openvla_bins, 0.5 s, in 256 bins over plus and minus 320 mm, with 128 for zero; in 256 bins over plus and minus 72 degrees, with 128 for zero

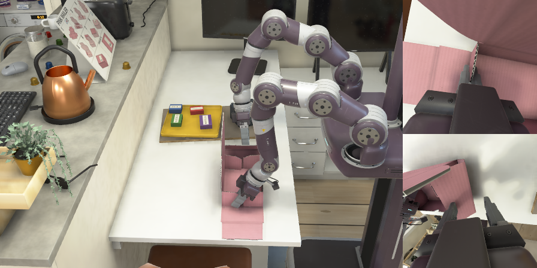R 178 23 1837, 12 96 27, 12 -28 95, 65. L 126 250 1665, -46 71 53, 7 -56 82, 7. Base. Camera 1164, -5 -83 -56

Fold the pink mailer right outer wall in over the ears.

127 146 115 128 128 128 197 128 128 128 128 128 128 0 128 128 128
